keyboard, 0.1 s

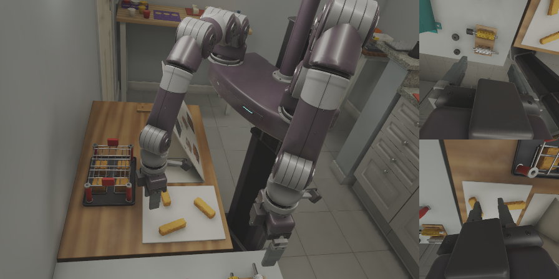R -57 718 612, 0 100 1, -40 -1 92, 38. L 214 596 421, 0 100 1, -16 -1 99, 94. Base. Camera 822, 10 61 79, 99 -15 0

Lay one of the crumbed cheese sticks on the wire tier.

R> d17 f6 s7 q2
